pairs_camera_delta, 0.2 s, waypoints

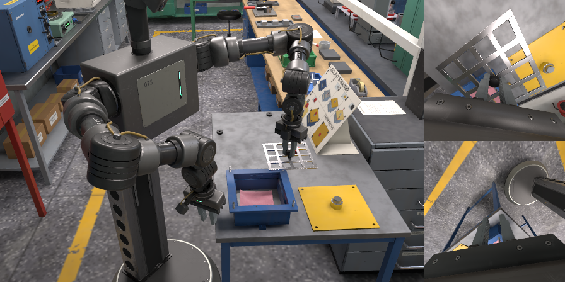R -10 232 1117, 11 75 66, -87 -24 42, 23. L 291 42 1406, 3 84 54, 71 37 -60, 21. Base. Camera 1814, -3 -84 -54

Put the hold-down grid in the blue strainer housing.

R: position x=+0 y=-1 z=+0 | L: position x=-48 y=+26 z=-39 rotation rx=-0.2 ry=+0.0 rz=+0.4 grip=-21 | base forward=+0 left=+0 turn_left=+0.0
